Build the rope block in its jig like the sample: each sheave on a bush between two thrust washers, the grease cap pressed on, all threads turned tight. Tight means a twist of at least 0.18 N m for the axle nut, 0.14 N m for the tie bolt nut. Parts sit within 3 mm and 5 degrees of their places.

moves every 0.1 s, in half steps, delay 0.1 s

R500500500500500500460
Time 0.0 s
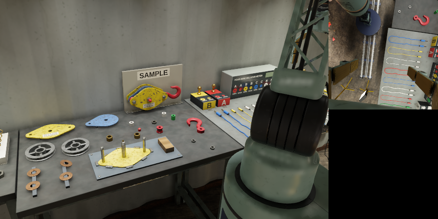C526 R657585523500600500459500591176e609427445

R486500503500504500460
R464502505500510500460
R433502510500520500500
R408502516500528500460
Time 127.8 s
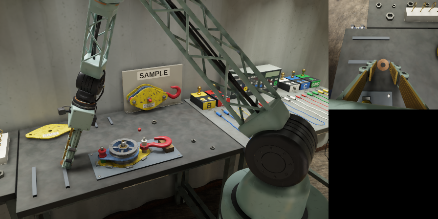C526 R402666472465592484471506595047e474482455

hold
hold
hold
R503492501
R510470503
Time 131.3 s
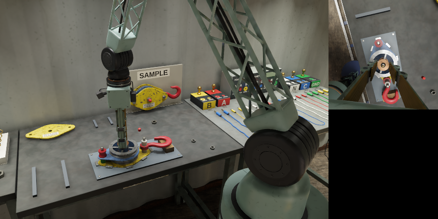C526 R458649482500600500493500600046e499460446

R500508500
hold
hold
R500500500
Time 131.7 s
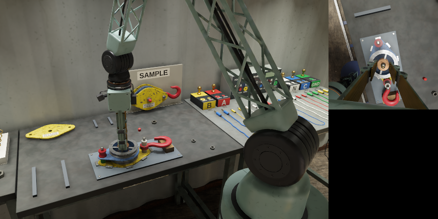C526 R458651482500600500493500600046e499461446

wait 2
R500498500500500500540
R500498500500500500540
R500498500500500500540
R500494500500500500540
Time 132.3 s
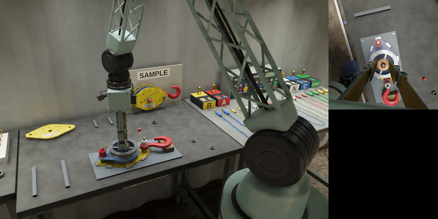C526 R458650482500600500493500600060e499461446

R496478501500500500540
R488460507500500500540
R461452521500502500540
R433458536500504500540
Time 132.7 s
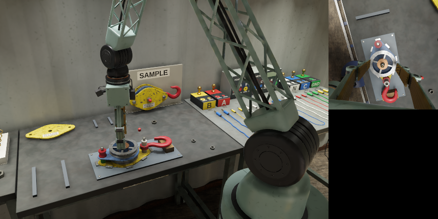C526 R455643483500600500493500600117e501458443

R411476547499504498533
R402492552500504500500
R399502555
R399506555501504502500
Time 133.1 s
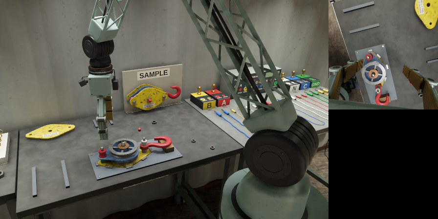C526 R433640495501600499496501600150e493464447

R397508554
R397510554503504503500
R399510555504504505500
R399510555502504506500
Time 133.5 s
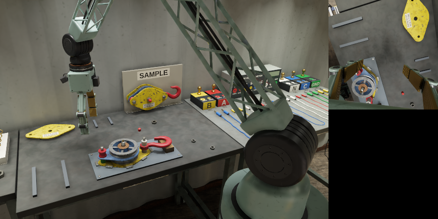C526 R415641505502600499499501600150e481475453

R399510555501504504500
R398510554503504503500
R397510554504504505500
R398512554504504505500
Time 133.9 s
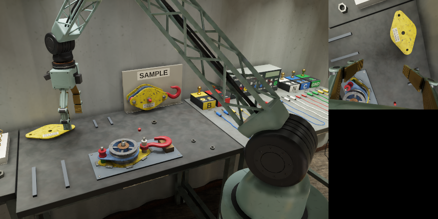C526 R394643515502600499502501600150e470489459

R399518555502504506500
R401524555501504504500
R403532554503504503500
R406542551504504505500
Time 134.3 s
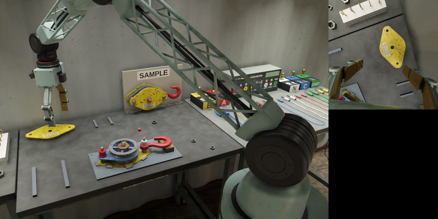C526 R374646527503600498505501600150e457509466

R420558543504504505500
R440566534
R464558518
R484540508
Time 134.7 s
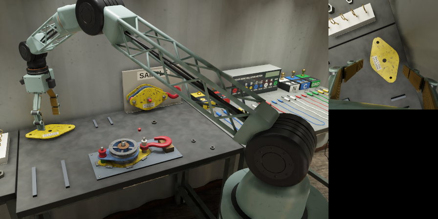C526 R361658533503600499506501600150e448529471

R497520503
hold
hold
hold
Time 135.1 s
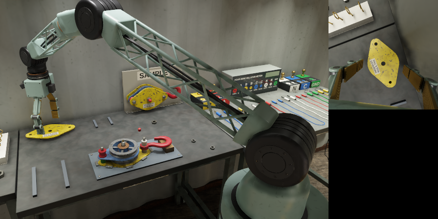C526 R361660534501600500506500600150e449529471

hold
hold
hold
R500514500
R500528500500502500500
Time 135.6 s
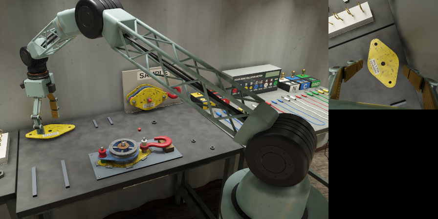C526 R361661534500600500506500600150e448529471

R500538500
R500534500
R500526500
R500518500
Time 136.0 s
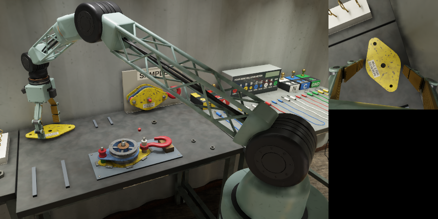C526 R361668534501600500507500600150e447533472

hold
R500500500
R500500500
hold
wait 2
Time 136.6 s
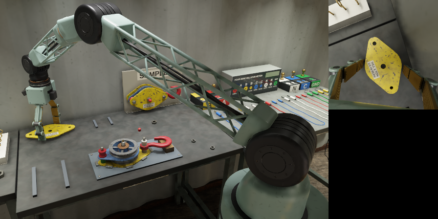C526 R361669534500600500507500600150e447533472

R500500500500500500472
hold
hold
hold
hold
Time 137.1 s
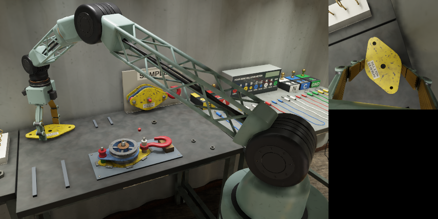C526 R361669534500600500507500600135e447533472

hold
R500488500
R502466499
R514436492
R534410483
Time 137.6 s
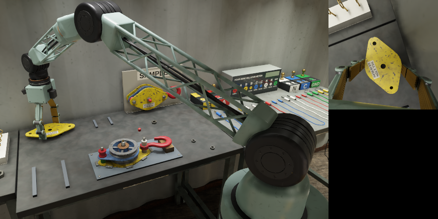C526 R362664533500600500507500600135e449529471

R555406470
R572416460
R585438453
R594456449
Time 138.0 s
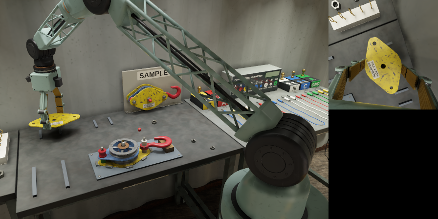C526 R375648526498600502507499600135e460504464

R598468448
R600476447
R600484449
R600490449
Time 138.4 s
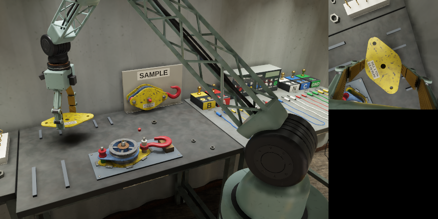C526 R396644515498600502507498600135e472486458

R600492447
R600494447
R600494447
R600496447
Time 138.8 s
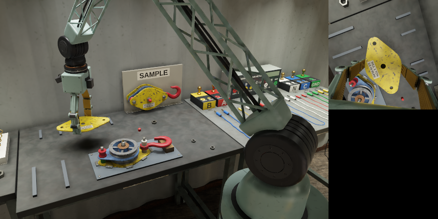C526 R416643504498600502507499600135e483474452

R601494445
R602496446
R600494447
R600496447
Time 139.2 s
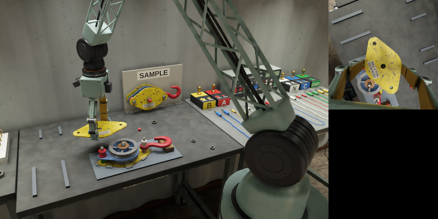C526 R440643492498600501507499600135e493464447

R596496449
R589500453
R569502463
R545506477
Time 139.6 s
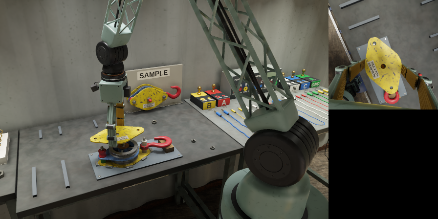C526 R455644483498600501507499600135e502457443

R521506488
R507502495
hold
R500496500
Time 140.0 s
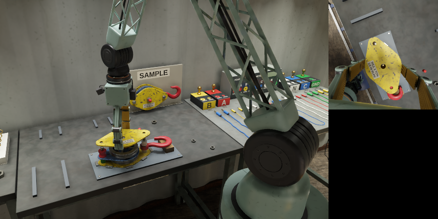C526 R458645482501600500507500600135e502458443

hold
hold
hold
hold
R500504500
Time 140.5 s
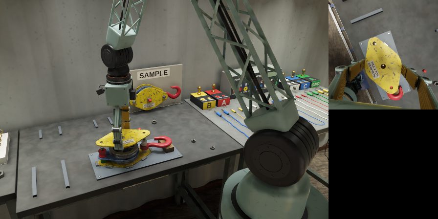C526 R458645482500600500507500600135e502458444

R500514500
R500520500
R500520500
R500520500
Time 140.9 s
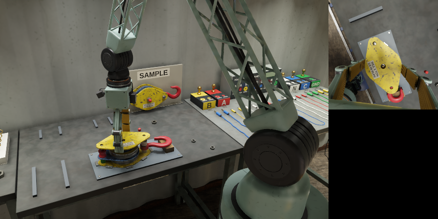C526 R458650482500600500507500600135e499460446

R500520500
R500514500
R500508500
hold
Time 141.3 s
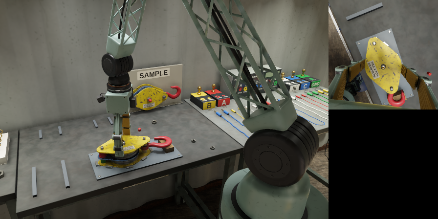C526 R458654482500600500507500600135e496463448

hold
hold
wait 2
R500500500500498500512
hold
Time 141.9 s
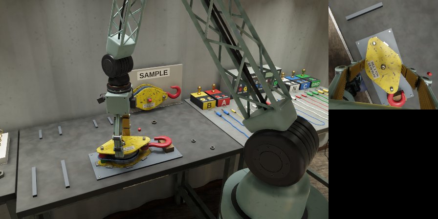C526 R458654482500600500507500600135e496463448

R500498500500500500500
R501494502
R501478504
R504460509500498500500
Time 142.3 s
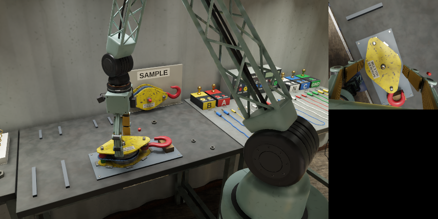C526 R458651482500600500507500600147e498462447

R512450532500488500500
R523456560500478500500
R533474586499474498500
R538488601499472498500
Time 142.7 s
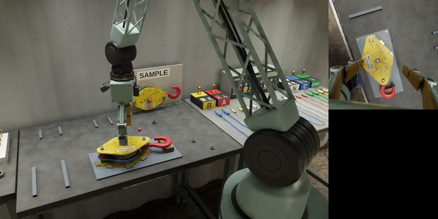C526 R463643495500600500491500600147e506458449

R541502607500472500500
R541506608502472499500
R543508608502470499500
R541510608504470499500
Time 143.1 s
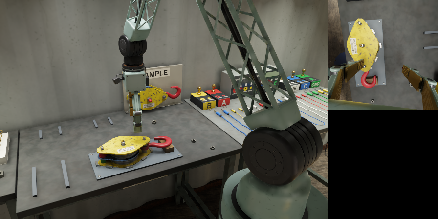C526 R470644515500600498473502596147e512463462

R541512608504472499500
R539512607504476499500
R539518609504476499500
R541522607504474500500
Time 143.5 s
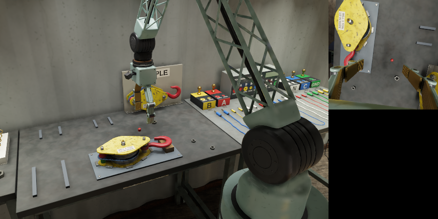C526 R479646537500600498455502589147e516469475

R538530601506470500500
R536538595506468500500
R530548579504470499500
R523552560504478499500
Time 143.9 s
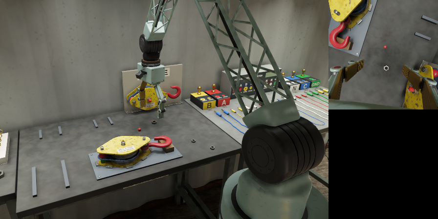C526 R486653556500600498436502577147e520479489

R513546534506488500500
R506536515506496500500
R501520504
hold
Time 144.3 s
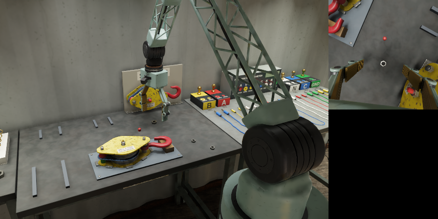C526 R488661561500600499432501573147e519485494

hold
hold
hold
hold
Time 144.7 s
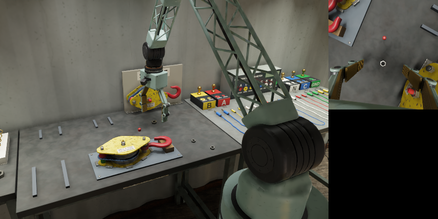C526 R488661561500600500432500574147e519484494

hold
R500516500500500500460
R502530499500500500460
R502536499500500500460
R502524499
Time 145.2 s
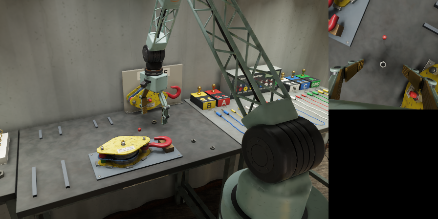C526 R488666561500600500432500574138e518487496

R500510500500500500460
R500504500500500500460
R499500498500500500460
R500500500500500500460
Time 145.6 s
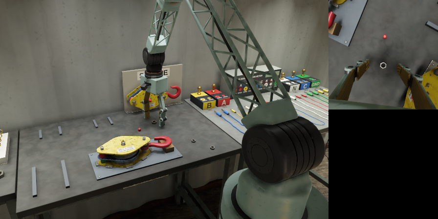C526 R488667561500600500432500574097e518488497

R500500500500500500460
R500500500500500500460
R500500500500500500470
hold
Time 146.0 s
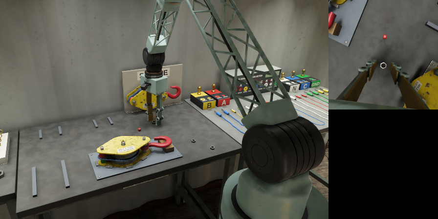C526 R488667561500600500432500574039e518488497

hold
R500500500500500500472
hold
hold
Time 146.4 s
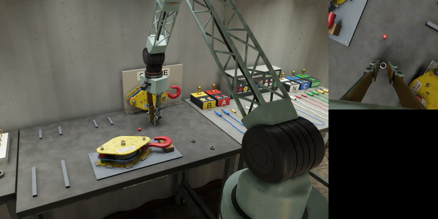C526 R488667561500600500432500574023e518488497

hold
R500496500
R500476500
R499452496
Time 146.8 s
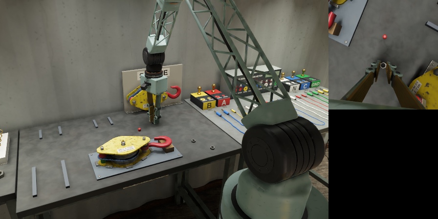C526 R488666561500600500432500574023e518487496

R493422481
R487408466500496500500
R479410444500474500500
R472428425497450499500
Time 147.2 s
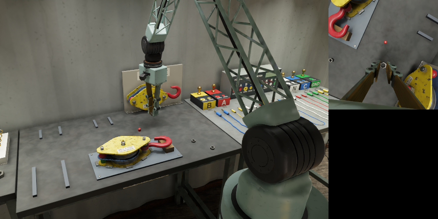C526 R486648554499600501427499569023e521475484

R465450408497436497500
R462464399497434499500
R460478395497438499500
R459486393496444500500
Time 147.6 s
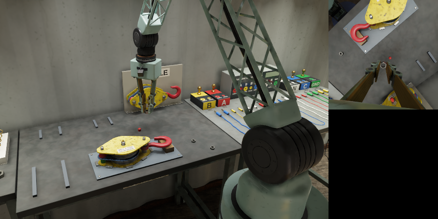C526 R478640534500600502405499530023e518464469

R459494392496446500500
R458498390494446500500
R459500392496444500500
R459502392496442500500
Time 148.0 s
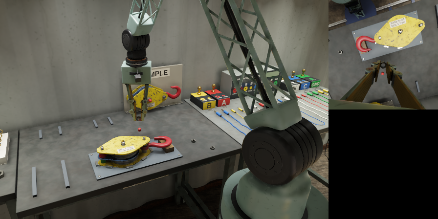C526 R469639510501600502401501486023e513459456

R459502392496442500500
R459500392496444501500
R462504399494450502500
R466506410494456500500
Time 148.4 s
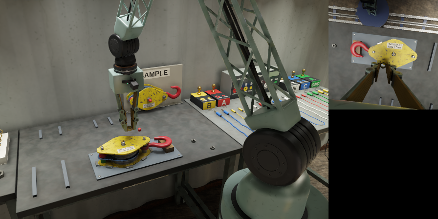C526 R462639490500600502412501453023e508455444

R477510440494468500500
R487514466496478501500
R496510489496488501500
R497504497
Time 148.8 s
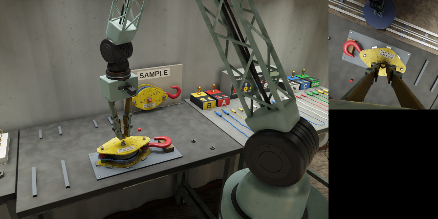C526 R458641482500600500421500438023e504455441

hold
hold
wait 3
R500508500
R500518500
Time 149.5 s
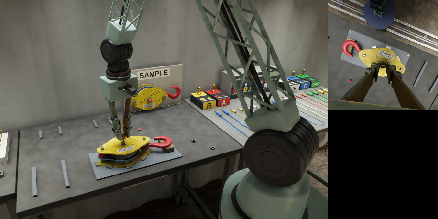C526 R458641482500600500421500438023e504456442

R500522500
R500518500
R500516500
R500516500500506500500
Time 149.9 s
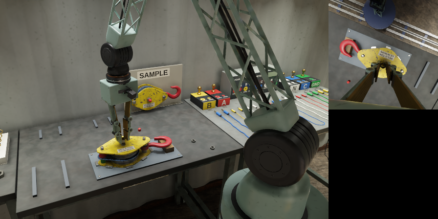C526 R458645482500600500421500438023e502458444

R500510500500534500500
R500502500501566502500
R500502500501584502500
R500502500500588500500
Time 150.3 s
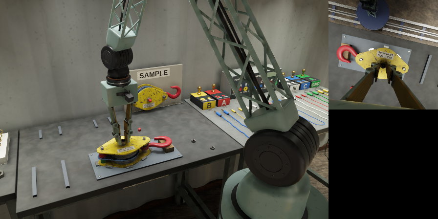C526 R458647482500600500404500473023e501459444

R500502500500586500500
R500502500500586500500
R500502500500586500500
R500502500500586500500
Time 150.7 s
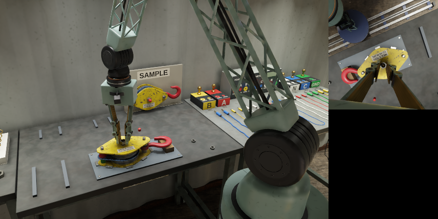C526 R458647482500600500404500528023e501459444

R500502500500586500500
R500502500500586500500
R500502500500586500500
R500502500500586500500
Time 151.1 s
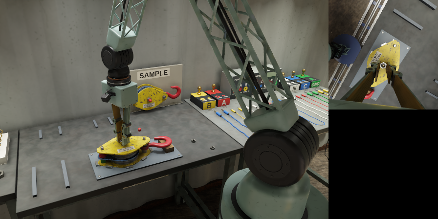C526 R458647482500600500438500579023e501459444

R500502500500586500500
R500502500500588500500
R500502500500586500500
R500502500500586500500
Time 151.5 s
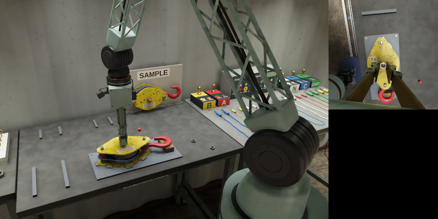C526 R458647482500600500496500600023e501459444

R500502500500586500500
R500502500500586500500
R500502500500586500500
R500502500500588500500
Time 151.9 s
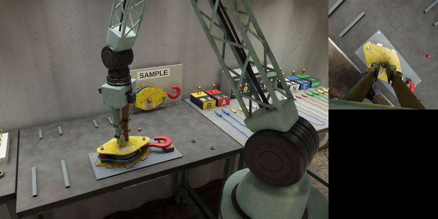C526 R458647481500600500555500583023e501459445

R500502500500588500500
R500502500500586500500
R500502500500586500500
R500502500500586500500
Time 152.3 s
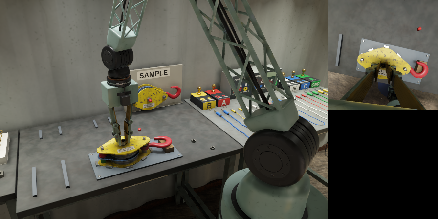C526 R458647481500600500594500535023e501459444

R500502500500586500500
R500502500500586500500
R500502500500586500500
R500502500500586500500
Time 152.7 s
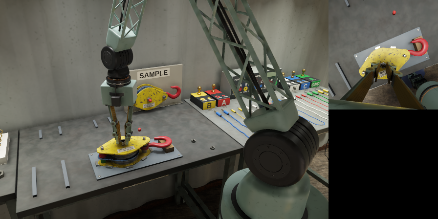C526 R458647481500600500596500473023e501459444

R500502500500586500500
R500502500501586502500
R500502500500586500500
R500502500500586500500
